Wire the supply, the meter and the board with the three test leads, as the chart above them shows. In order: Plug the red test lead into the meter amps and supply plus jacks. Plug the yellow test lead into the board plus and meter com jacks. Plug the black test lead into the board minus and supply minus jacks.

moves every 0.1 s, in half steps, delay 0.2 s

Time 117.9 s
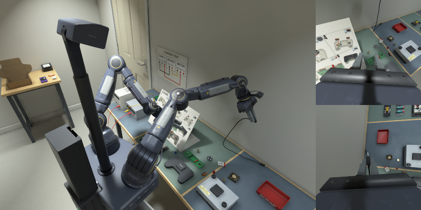C533 R621645446550583476435519427011e517617448 L534686468578562501502500400034e440595502

R488382503495472474500 L591540469e587552473
R486378504495472474500 L593540468e584554468
R486380504494474472500 L594538470e577554462
R486376504494474470500 L596538469501498497500e576556454
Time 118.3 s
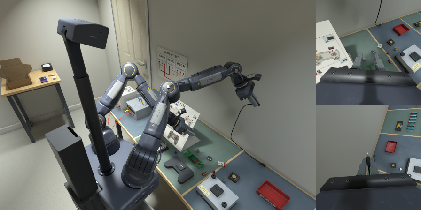C533 R619623446567573485453526416011e506606446 L552694462578563501502500400034e458605496

R485380505492474471500 L594540470e568558446
R485376505492474471500 L596540469e565558439
R486386504493478473500 L586534472
R488402503494482476500 L572528475
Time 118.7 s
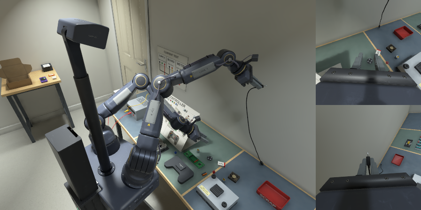C533 R616597447583556496476528407011e497596441 L573703456578562502503500400034e473617484

R489432505495486483500 L552520484
R492460501495492489500 L529508492
R494480501 L512502497
hold
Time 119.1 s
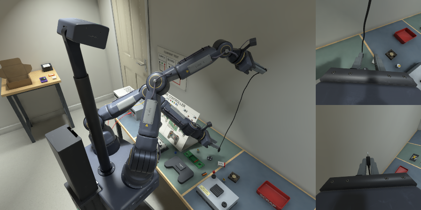C533 R615582448589545503490527404011e493591437 L585708452578562502503500400034e480625475

L496498500
R496500500502500499500
hold
hold
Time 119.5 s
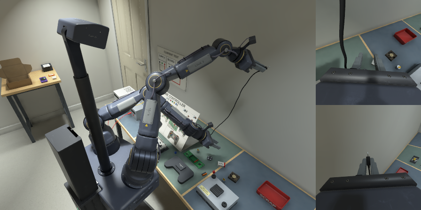C533 R615581448589544503490527404011e493591437 L585708452579562502503500400034e480626475

hold
hold
hold
R496498502
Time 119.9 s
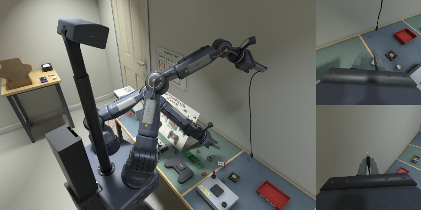C533 R615581448590544504490527404011e493591437 L585708452579562502503500400034e480626475

hold
hold
hold
hold
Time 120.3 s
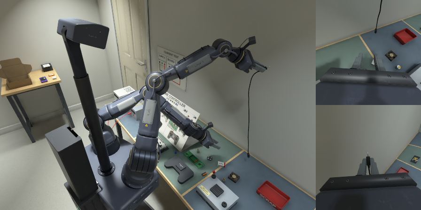C533 R615581448590544504490527404011e493591437 L585708452579562502503500400034e480626475

hold
hold
hold
hold
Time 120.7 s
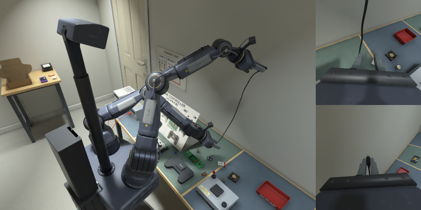C533 R615581448590544504490527404011e493591437 L585708452579562502503500400034e480626475

hold
hold
hold
hold
